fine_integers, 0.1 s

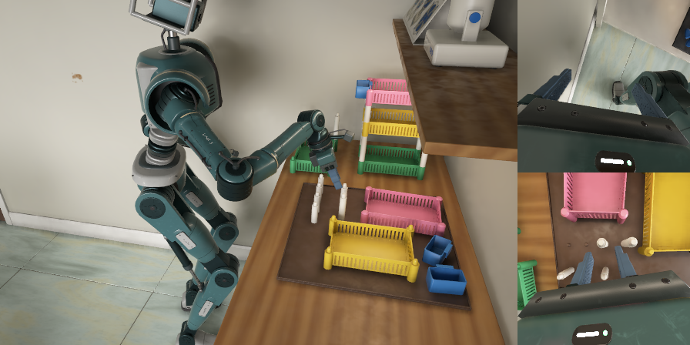R 506 -286 929, 41 -6 -91, -11 -99 1, 40. L 167 331 560, 35 -11 -93, -17 -98 6, 110. Base. Camera 223 -1310 1554, 4 87 -50, 100 -6 -2
50624,-28643,92940,30347,-1676,6516,3982,16678,33133,55987,29951,-2387,5593,11000,0,0,0

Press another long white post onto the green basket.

50581,-28589,92967,30327,-1669,6542,3982,16679,33136,55979,29950,-2387,5593,11000,-20,5,-1
